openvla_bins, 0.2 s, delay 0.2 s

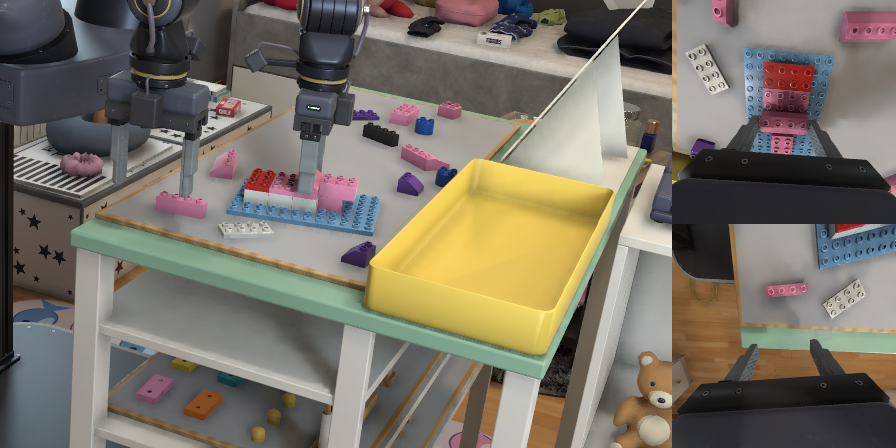R -219 -53 1338, -12 92 37, 97 19 -18, 74. L -34 -66 1481, -12 92 37, 12 -35 93, 70. Base. Camera 545, 12 -92 -37

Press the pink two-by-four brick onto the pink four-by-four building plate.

128 128 128 128 128 128 171 130 118 125 129 126 127 161 128 128 128
